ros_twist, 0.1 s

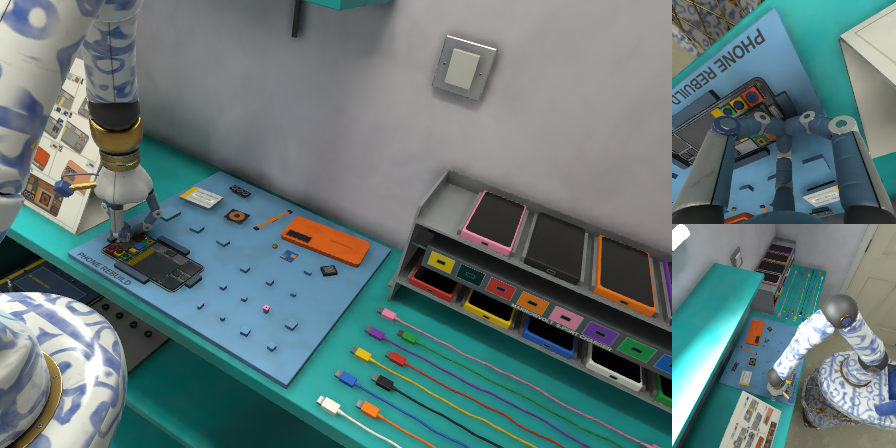R 414 185 821, 0 0 -100, 87 49 0, 0, tips 0 -7 133, 7 4 134, -7 4 134. Base. Camera -34 -390 1375, 76 30 -57, 47 -87 17

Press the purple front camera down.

twist: {linear: {x: 0.002, y: 0.000, z: 0.033}, angular: {x: 0.00, y: 0.00, z: 0.00}}
gripper: {position: 0.000}
thumb: {thumb_x: 0.000, thumb_y: 0.000, thumb_z: 0.000}
index: {index_x: 0.000, index_y: 0.000, index_z: 0.000}
middle: {middle_x: 0.000, middle_y: 0.000, middle_z: 0.000}
cmd_vel: {linear: {x: 0.000, y: 0.000}, angular: {z: 0.00}}
